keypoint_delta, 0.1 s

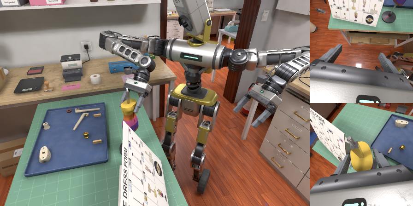R -114 490 690, -38 70 -60, -84 1 54, 69. L 346 467 595, -60 76 -24, -18 16 97, 110. Base. Camera 751, 0 56 83, 100 0 0

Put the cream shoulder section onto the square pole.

R504491507
